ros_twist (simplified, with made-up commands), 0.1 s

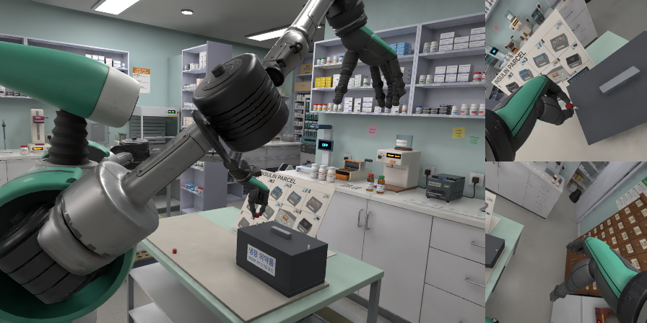R 568 -135 556, 0 0 -100, 100 0 0, 96, tips 15 -12 123, 21 106 124, 4 106 125, -13 107 122, -28 104 102. L 571 325 182, 0 2 -100, -96 -26 -1, 3, tips 15 -33 124, 16 -59 126, 7 -45 64, -10 -42 58, -21 -41 53. Base. Camera 96 -665 523, 38 91 -15, 93 -38 4

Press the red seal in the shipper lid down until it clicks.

right_twist: {linear: {x: 0.000, y: 0.000, z: 0.000}, angular: {x: 0.00, y: 0.00, z: 0.00}}
right_gripper: {position: 0.096}
right_thumb: {thumb_x: 0.000, thumb_y: 0.000, thumb_z: 0.000}
right_index: {index_x: 0.000, index_y: 0.000, index_z: 0.000}
right_middle: {middle_x: 0.000, middle_y: 0.000, middle_z: 0.000}
right_ring: {ring_x: 0.000, ring_y: 0.000, ring_z: 0.000}
right_little: {little_x: 0.000, little_y: 0.000, little_z: 0.000}
left_twist: {linear: {x: 0.001, y: -0.006, z: -0.031}, angular: {x: 0.00, y: 0.00, z: 0.00}}
left_gripper: {position: 0.000}
left_thumb: {thumb_x: 0.000, thumb_y: 0.000, thumb_z: 0.000}
left_index: {index_x: 0.000, index_y: 0.000, index_z: 0.000}
left_middle: {middle_x: 0.000, middle_y: 0.000, middle_z: 0.000}
left_ring: {ring_x: 0.000, ring_y: 0.000, ring_z: 0.000}
left_little: {little_x: 0.000, little_y: 0.000, little_z: 0.000}
cmd_vel: {linear: {x: 0.000, y: 0.000}, angular: {z: 0.00}}
